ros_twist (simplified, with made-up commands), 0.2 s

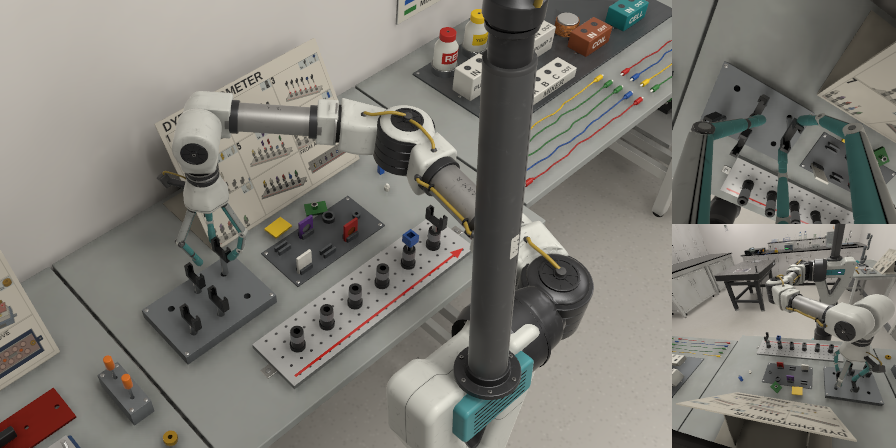R 650 27 112, -1 0 -100, 2 -100 0, 55, tips 0 -38 199, 28 14 200, -29 14 200. Base. Camera -328 556 1406, 51 -43 -75, -65 -76 0

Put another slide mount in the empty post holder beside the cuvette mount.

twist: {linear: {x: -0.130, y: -0.141, z: 0.054}, angular: {x: 0.00, y: 0.00, z: 0.00}}
gripper: {position: 0.040}
thumb: {thumb_x: 0.000, thumb_y: 0.000, thumb_z: 0.000}
index: {index_x: 0.000, index_y: 0.000, index_z: 0.000}
middle: {middle_x: 0.000, middle_y: 0.000, middle_z: 0.000}
cmd_vel: {linear: {x: 0.000, y: 0.000}, angular: {z: 0.00}}
